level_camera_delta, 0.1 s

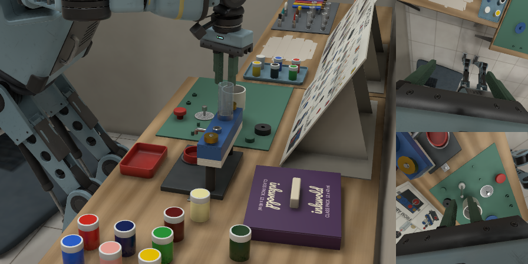R 65 563 1394, 0 100 0, -81 0 59, 24. L 19 346 1951, 0 100 0, -26 0 -96, 110. Camera 703, 0 45 89, 100 -1 0

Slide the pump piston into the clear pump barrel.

R499511499 L500500500500500500500
